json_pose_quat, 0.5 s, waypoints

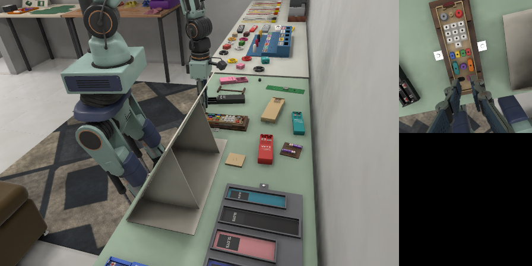R 349 -10 73, 0 0 -100, -12 -99 0, 21. Base. Camera 472 -951 588, -13 82 -56, 99 11 -6
{"arm": {"position": [0.349, -0.010, 0.073], "rotation": [0.001, 0.998, -0.061, -0.002], "gripper": 0.021}, "base": [0.000, 0.000, 0.000]}

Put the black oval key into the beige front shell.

{"arm": {"position": [0.433, 0.123, 0.077], "rotation": [0.001, 0.976, 0.218, 0.000]}}
